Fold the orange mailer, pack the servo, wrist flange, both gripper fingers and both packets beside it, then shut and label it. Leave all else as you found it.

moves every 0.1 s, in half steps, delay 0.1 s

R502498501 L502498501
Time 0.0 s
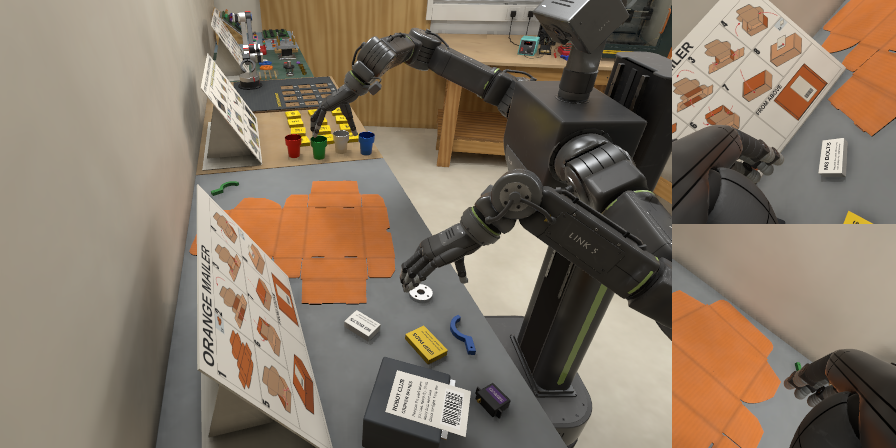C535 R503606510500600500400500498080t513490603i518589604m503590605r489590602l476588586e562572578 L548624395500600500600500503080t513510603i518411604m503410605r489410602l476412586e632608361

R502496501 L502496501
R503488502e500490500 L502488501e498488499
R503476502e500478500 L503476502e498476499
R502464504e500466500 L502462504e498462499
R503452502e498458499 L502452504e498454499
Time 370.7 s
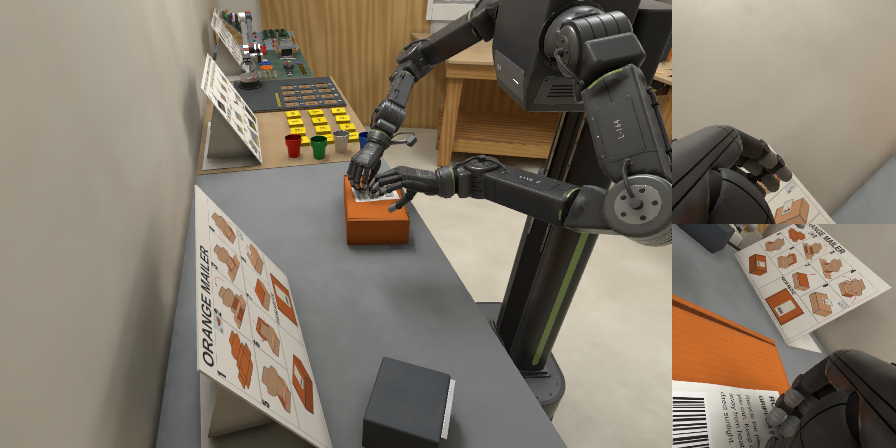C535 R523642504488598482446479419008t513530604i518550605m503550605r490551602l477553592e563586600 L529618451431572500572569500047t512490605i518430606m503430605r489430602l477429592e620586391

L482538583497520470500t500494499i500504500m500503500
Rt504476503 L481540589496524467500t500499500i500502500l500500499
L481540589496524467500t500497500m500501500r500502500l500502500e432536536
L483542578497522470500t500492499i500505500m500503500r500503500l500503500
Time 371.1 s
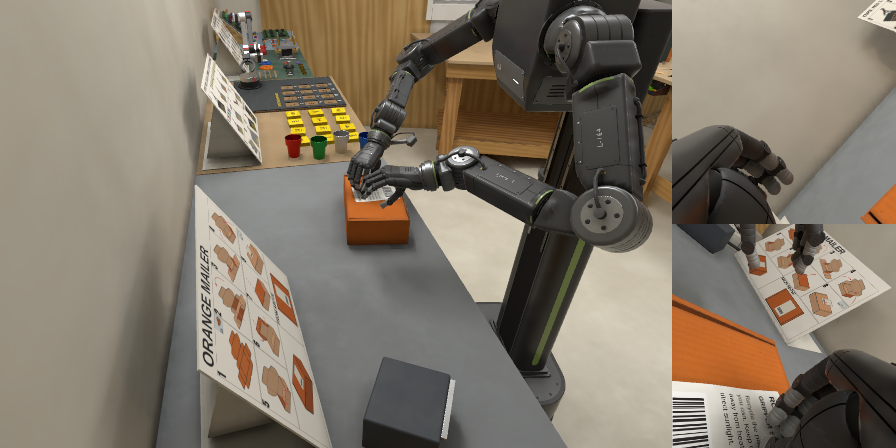C535 R523642504488598482446478419008t513530604i518550605m503550605r490551602l477553592e562586599 L525626465446584505583555489039t513486605i518434605m503433605r489433602l477431591e613594397

Rt504476502 L488544563497516477500t500499500i500501500m500501500
L492544544500512484500t500493499i500505500m500503500
L498542527t500504500i499500500
R507514504 L501540514i500499500
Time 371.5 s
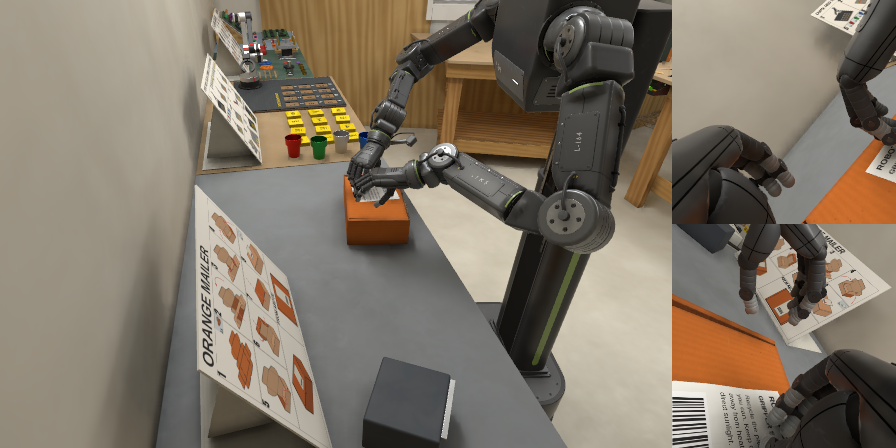C535 R523642504488598482446479419008t513530603i518550605m503550605r490551602l477553592e562586600 L523634476458590509588543481031t513480604i518438605m503435605r489436602l477434591e604600403

R507508504t503476503 L502542508i500498500
R513506501 L501534505
R521506496 L502520504
R529506492500498500500 L502508501498500499500
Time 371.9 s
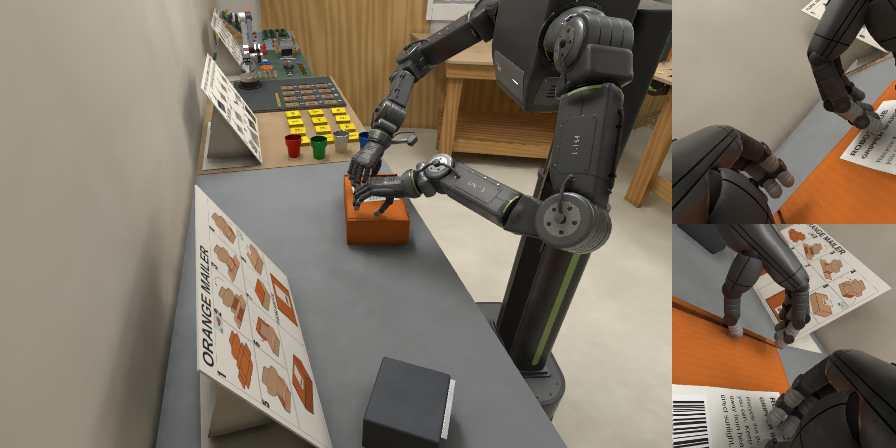C535 R524642503488598482446479419012t513525605i518550605m503550605r490551602l477553592e563586600 L523640477458590510588543480035t512483604i518436605m503436605r489436602l477434591e605602406

R532508489500496500500t503483501 Lt501503501
R532510489t503487501
R535510493t503492501 L500506500t501504501
R537510497t505495501 Lt501505501
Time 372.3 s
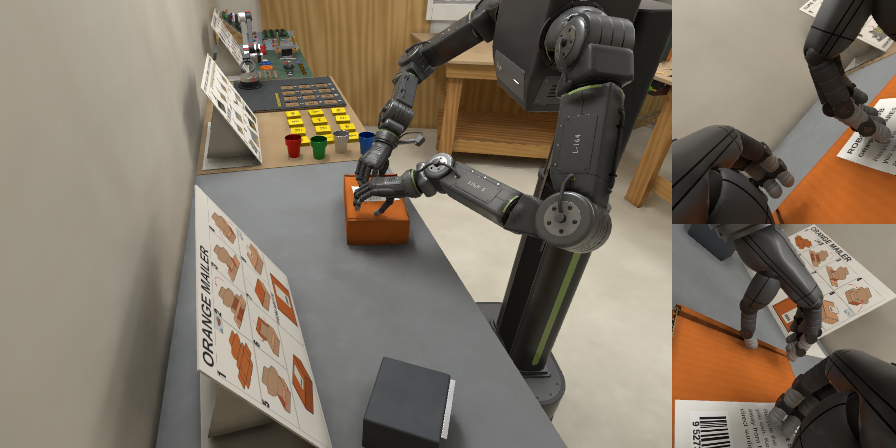C535 R528641502488598483447479418020t511517606i518550605m503550605r490551602l477553592e564587599 L524640478459591509588542480034t512483604i518436605m503436605r489436602l477434591e604602406

R537510501t506497501 Lt502505501
R536510503t506499501 Lt502506501
R536510506t506500501
R536510506t505500501 Lt502507502
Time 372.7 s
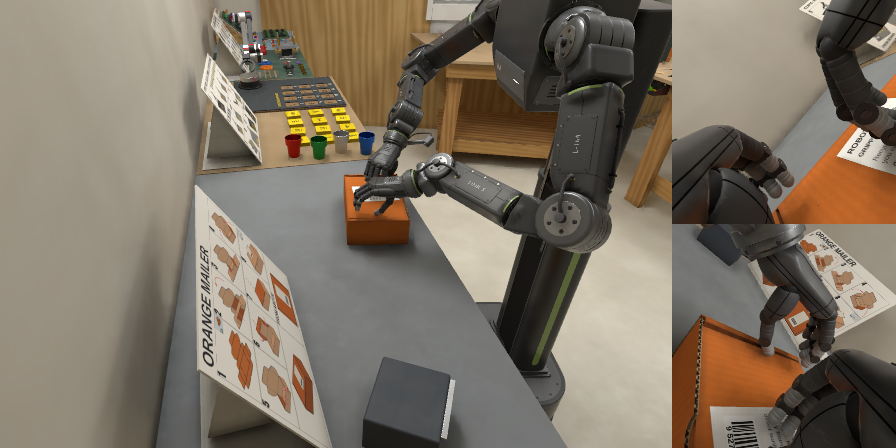C535 R534642502488598483447479418016t511521606i518550605m503550605r490551602l477553592e567590600 L524640478459591509589542480033t512482604i518436605m503436605r489436602l477434591e604602406

R536510506t505499500 Lt502508502
R529506506504492498500t504495500i500502500m500502500r500502500l500502500e496490507
R515498507511482493500e464464501 Lt503509501
R499490509520472491500t502491501i500504500m500504500r500503500l500504500e440442494
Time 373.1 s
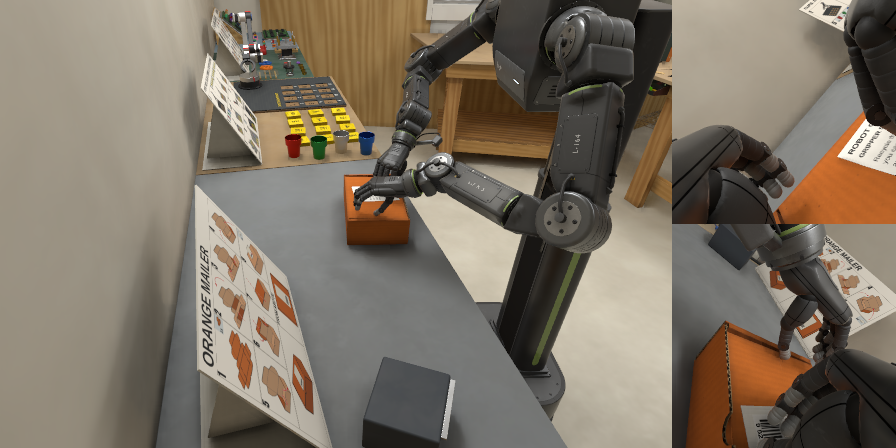C535 R540642502489598483449480416013t515526605i518551605m503551605r490552602l477554592e569591602 L524640478459591509588542480033t512482605i518436605m503436605r489436602l477434591e604602406

R492486509523466488500t500493500 Lt503510500
R492484509521466489500t497499499i500505500m500505500r500504500l500504500 Lt503511500
R495486509517466492500t497502499l500503500
R499490506510468495500t497501499i500504500m500504500r500504500l500504500 Lt503511501
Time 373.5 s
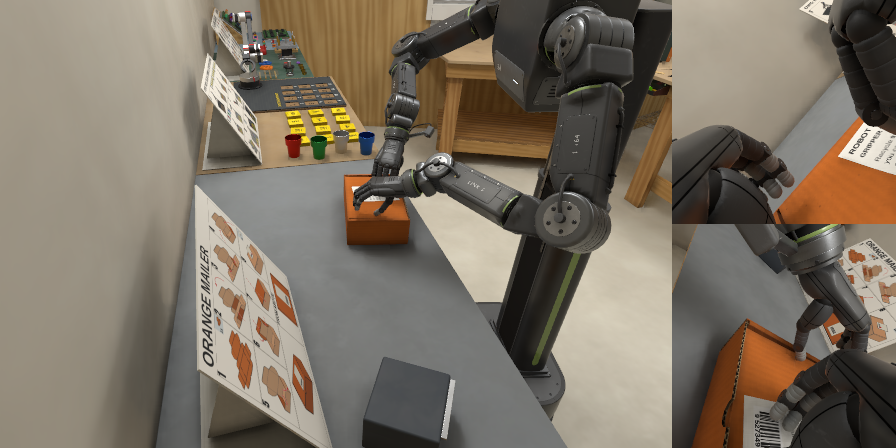C535 R539640504497600495466494406024t514519605i518556605m503556605r490556602l477558592e559580600 L523640477459591509589542480034t513483604i518436605m503436605r489436602l477434591e604602406

R501496503505468499500t499498500i500504500m500504500r500504500l499505500
R502500501503470499500t499497500i500504500m500504500r500505500l499505500
R503502499501470498500t500495500i500505500m500505500r500505500l500505500 Lt503512501
R502502501500470500500
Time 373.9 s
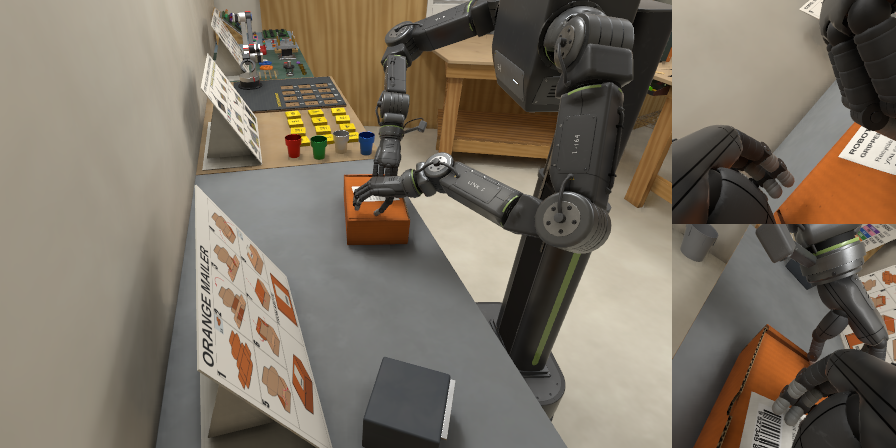C535 R539640505499600498485498401030t513518605i518561605m503561605r490562602l477564592e553573598 L523640477459591509588542480034t513483604i518436605m503436605r489436602l477434591e604602406

R502502501500470500500t500494500i500505500m500505500r500505500l500505500
R502508501500476500500t500497500i500503500m500503500r500503500l500503500 Lt503513500
R500520500500484500500t500497500i500503500m500503500r500503500l500503500
R494522499
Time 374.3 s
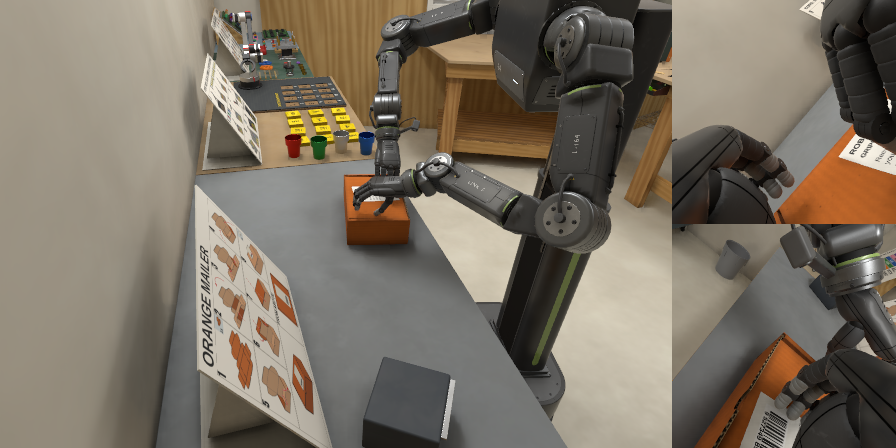C535 R539641505500600498502498400041t512513605i518566605m503566606r490566602l477569592e549568596 L523640477459591509588542480035t513484604i518436605m503436605r489436602l477434591e604602406

R482514496
R471504494 Lt503514501
R463504496500500500500e487490483
R463502496t497500500
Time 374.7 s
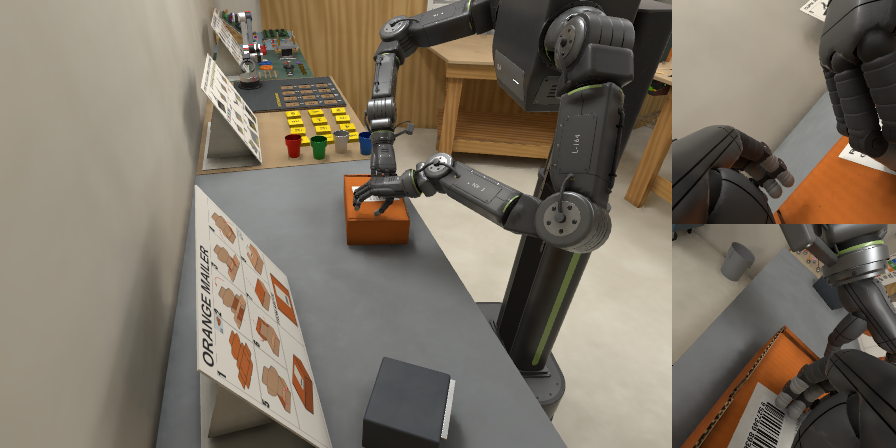C535 R536643504500600498504498400044t515511605i518567605m503567606r490567602l477570592e548568593 L523640477459591509588542480035t513484604i518436605m503436605r489436602l477434591e604602406

R463502496t496500500
R463502496t495500500 Lt503515500
R463502496
R463502496 Lt503515500
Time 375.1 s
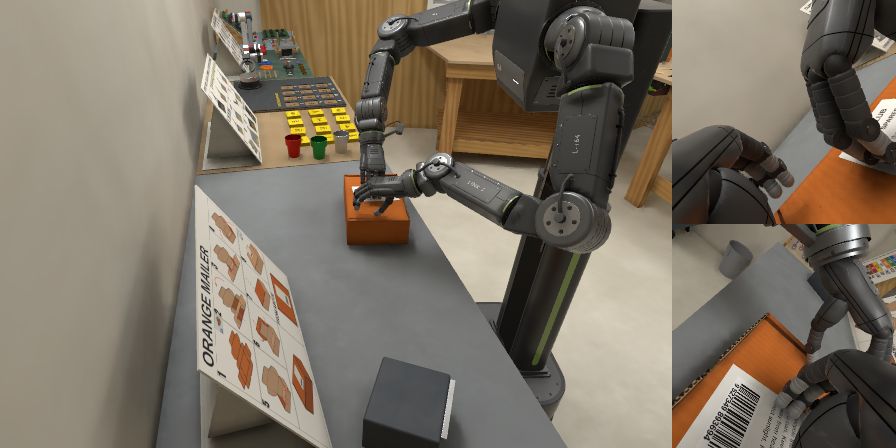C535 R529643503500600498504498400044t514511605i518567605m503567605r490567602l477570592e546567591 L523640477459591509588542480035t513484604i518436605m503436605r489436602l477434591e604602406

R463502496t496501499 Lt503516500
R463502496
R463502496
R463502496
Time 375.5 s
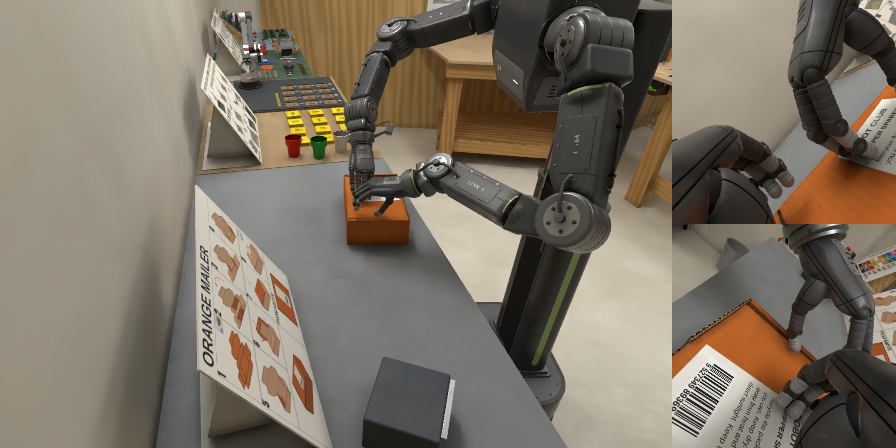C535 R522643502500600498504498400043t512511604i518567605m503567605r490567602l477570592e545568588 L523640477459591509588542480035t513484604i518436605m503436605r489436602l477434591e604602406

R463502496m500501500
R472494497
R485476498t498500501
R496460500t500500501
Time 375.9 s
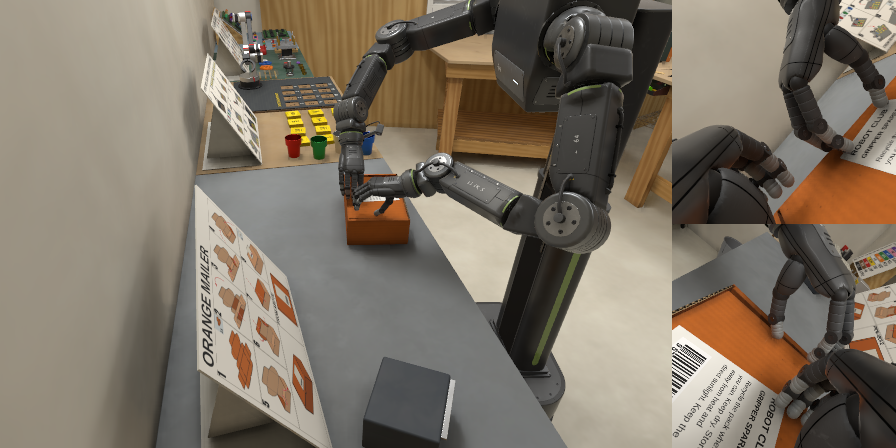C535 R516642501500600498504498400043t510511604i518567605m504568605r490567602l477570592e545569585 L523640477459591509588542480036t513484604i518436605m503436605r489436602l477434591e604602406

R501452503t502500501e492468509
R502460501t503500500 Lt502515501
R502476501
hold
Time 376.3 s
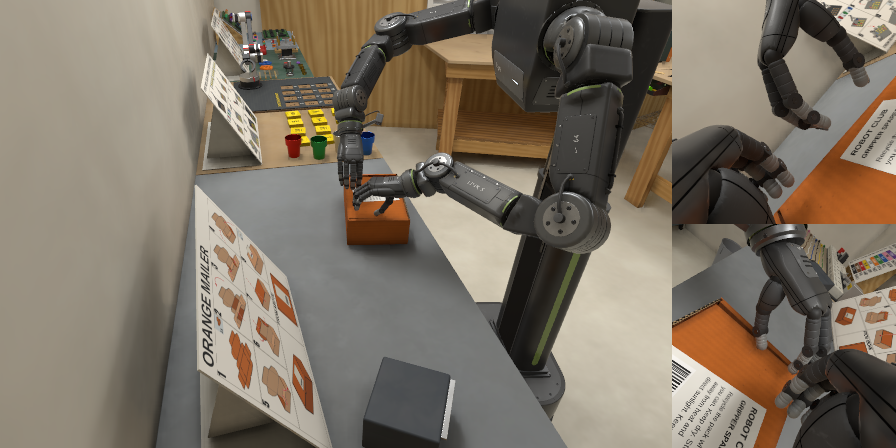C535 R516635501500600498504498400043t512511605i518567605m504568605r490567602l477570592e544564587 L523640477459591509588542480036t513484604i518436605m503436605r489436602l477434591e604602406

Lt503515501
hold
Lt503515500
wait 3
R501500503
Lt503516500
hold
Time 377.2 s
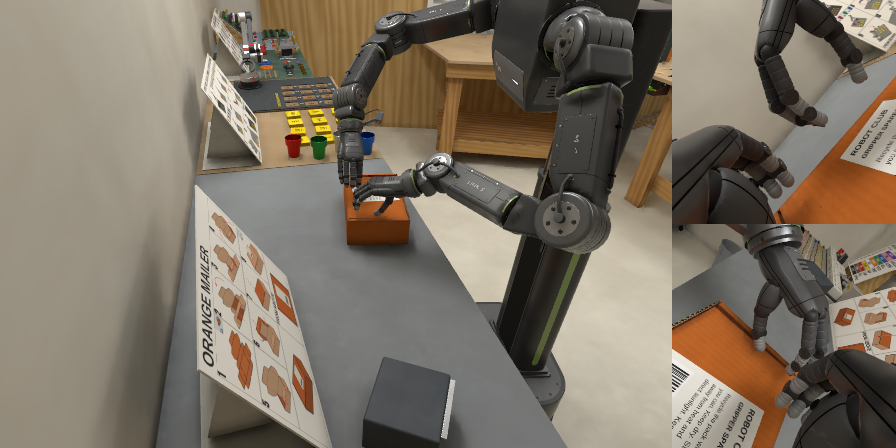C535 R516634501500600498504498400043t513511604i518567605m504568605r490567602l477570592e543564587 L523640477459591509588542480035t513484604i518436605m503436605r489436602l477434591e604602406

hold
R505464526r500501500 L504486498
R510432557498504499500t500498500i500502500m500502500r500502500l500502500 L505464491t503518500i500498500m500498500r500498500l500498500
R514420588495512501500 L505444477501502503500t501515499e494466464
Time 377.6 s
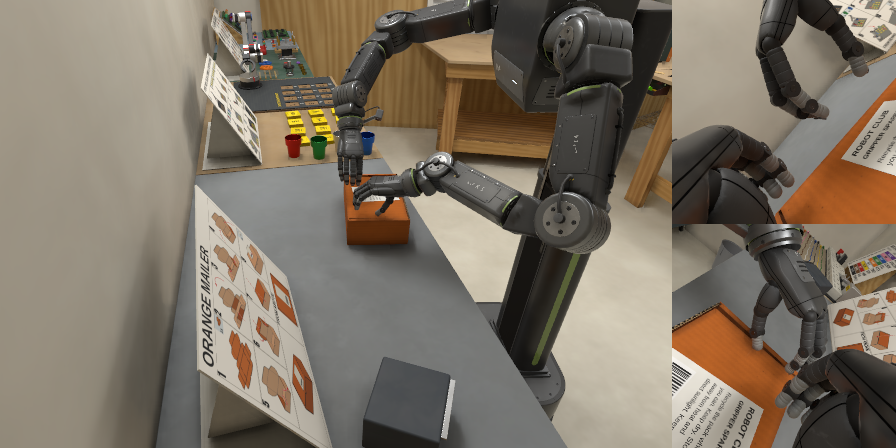C535 R516631504500600498504498400044t513511604i518567605m504568605r490568602l477570592e544563588 L523639477459591509589542480044t515493605i518436605m503436605r489436602l477434591e604602406

R520434606490520501500t500497500i500503500m500502500r500502500l500502500 L506434459501502505500t498499500i500496500m500495500r500495500l500497500e497448447
R523450620487528502500t500497500i500503500m500502500r500503500l500502500 L508436437501504505500t497491500
R523462624486532501500m500502500l500502500 L508442421503506507500t498494500i500494500m500494500r500494500l500494500
R524470627486536501500t500497500i500503500m500504500r500504500l501500500e606478607 L509448412502508508500t499497500
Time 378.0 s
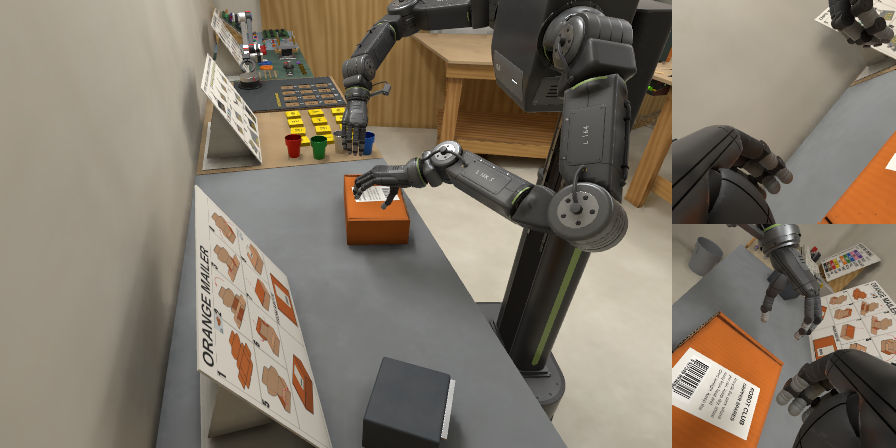C535 R519620523498600492491492401050t513508604i518571605m503570605r490571602l477573592e554556607 L524628469457590511587544479050t513495604i518432605m503431605r489431602l477430591e604594397

R525472625486536501500m500503500l500502500e615478596 L510448410502508508500t500501500i500496500m500496500r500496500l500495500
R525472625485536502500t500496500i500504500m500504500r500504500e621478583 L512448411502508508500t500503500i500496500m500496500r500496500
R523474620485534502500 L509450416500508507500
R516482585490524501500l500502499 L507466443l500499500
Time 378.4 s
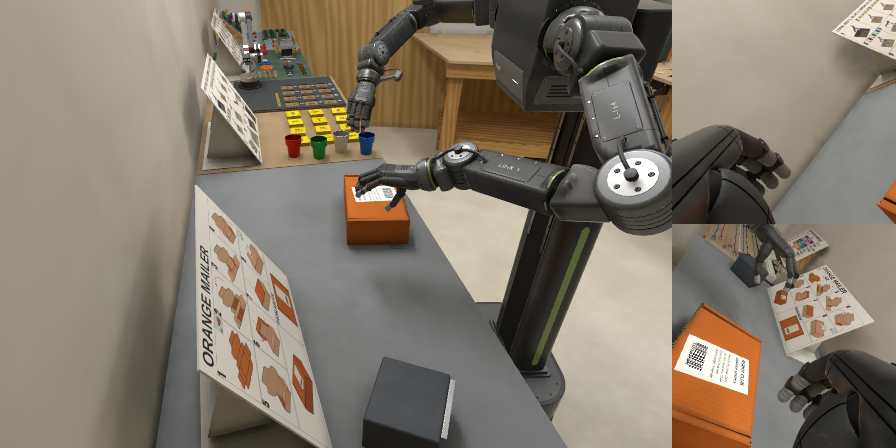C535 R523614545493598483469482407057t512505605i518575605m503575605r490575603l477576591e574552626 L526618453453587514584549475057t513495604i518426606m503426605r489425602l477424591e610575384

R509492543
L502496492
hold
hold
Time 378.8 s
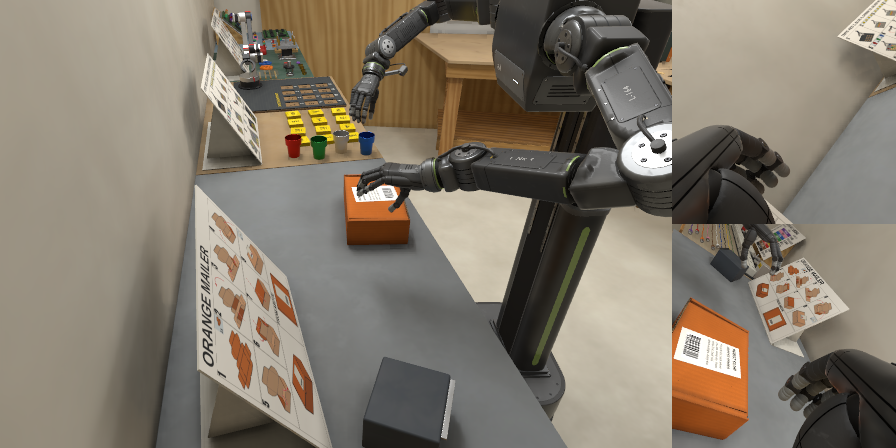C535 R524613553492598481462479410059t512503605i518576605m503576605r490576602l478575592e585550631 L526615448453587515583550473059t513497604i518425606m503425605r489425602l477424591e612564380

hold
Rl499503499
R504498500
hold
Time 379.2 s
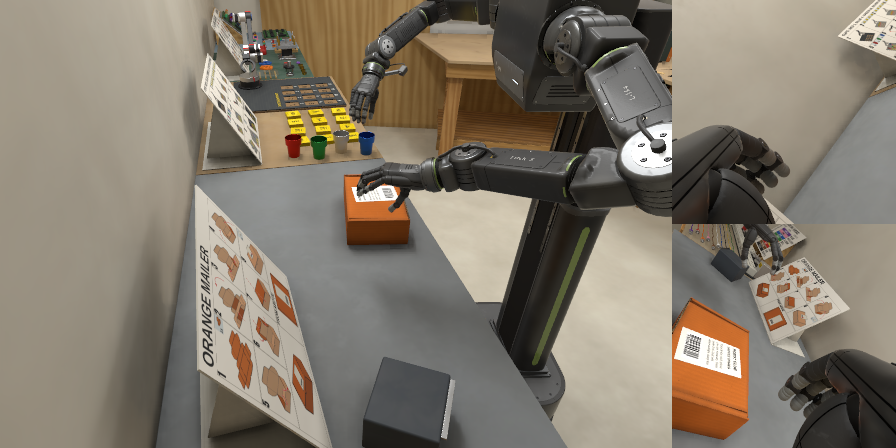C535 R524613553492598481462479410060t512503605i518576605m503576605r490576602l478575592e585550631 L526615447452587515583550473059t513497604i518425606m503425605r489425602l477424591e612564380

hold
hold
hold
hold
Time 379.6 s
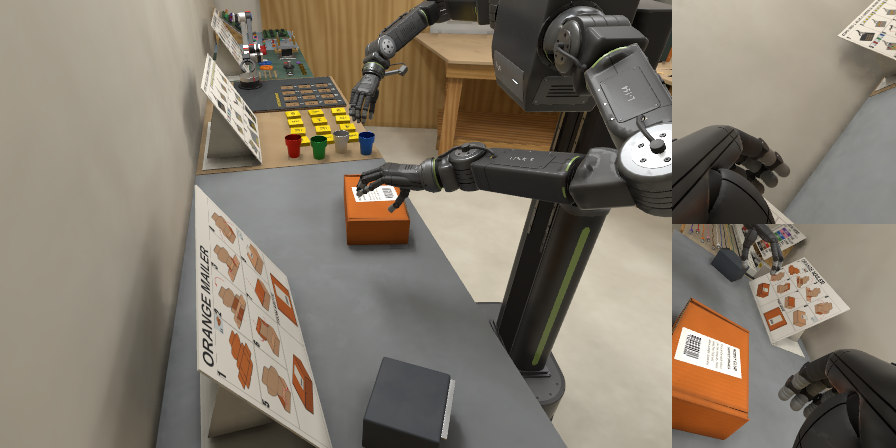C535 R524613553492598481462479410060t512503605i518576605m503576605r490576602l477576591e585550631 L526615447453587515583550473059t513497604i518425606m503425605r489425602l477424591e612564380

hold
R503500499
hold
hold
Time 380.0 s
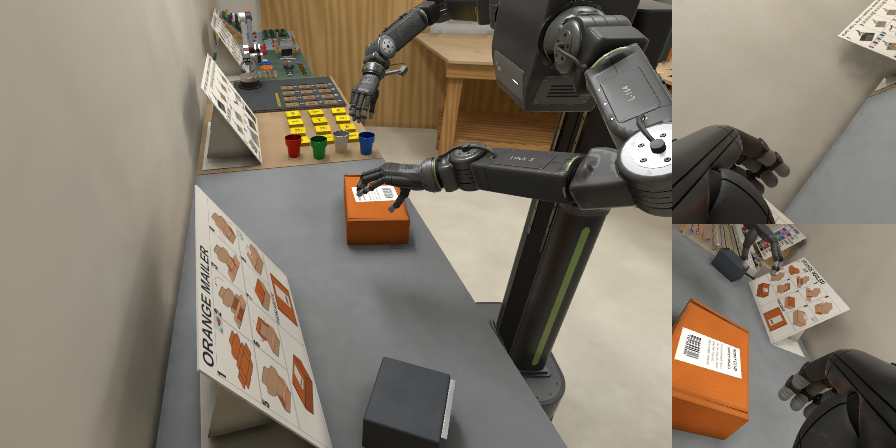C535 R524613553492598481462479410060t512503605i518576605m503576605r490576602l477576591e585550631 L526615447453587515583550473059t513497604i518425606m503425605r489425602l477424591e612564380

done
